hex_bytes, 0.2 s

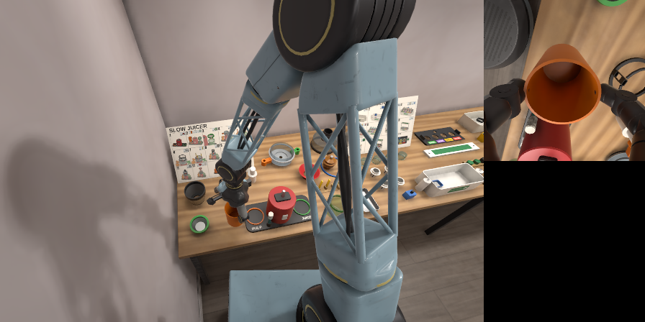R -27 785 427, -1 100 3, -48 -3 88, 76, tips 0 -53 176, 30 105 171, 0 46 178, -30 106 171. Base. Camera 985, 0 76 65, 100 0 0

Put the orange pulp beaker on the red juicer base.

5AD81D76B8007FB82E9A18008008008007C38178008008008007C3817800800800
